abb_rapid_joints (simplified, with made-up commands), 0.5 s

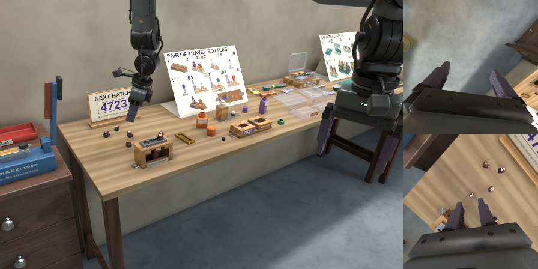R joints -3 93 -92 97 5 -22 -12, 16 -657 133, 1 -32 -95, -98 -19 6, 35. L joints 93 -3 -111 80 -69 7 -29, 459 -61 328, 0 -1 -100, -38 -93 0, 94. Torso joints 642. Base. Camera 990 -262 620, -87 -12 -47, -17 98 5
T_ROB_R: MoveAbsJ [-3.2,93.2,-91.7,97.3,5.4,-22.4,-11.9], v10, fine, tool0;
T_ROB_R: g_MoveTo 35.0;
T_ROB_L: MoveAbsJ [93.0,-3.2,-111.5,79.6,-68.9,6.7,-28.5], v10, fine, tool0;
T_ROB_L: g_MoveTo 94.0;
Set_torso [641.9];
Set_base [0.0,0.0,0.0];

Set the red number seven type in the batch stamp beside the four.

T_ROB_R: MoveAbsJ [1.4,79.4,-96.2,69.4,-4.9,-15.4,19.5], v300, fine, tool0;
T_ROB_L: MoveAbsJ [93.0,-3.3,-111.5,79.5,-68.9,6.7,-28.6], v10, fine, tool0;
Set_base [-0.1,0.1,0.0];
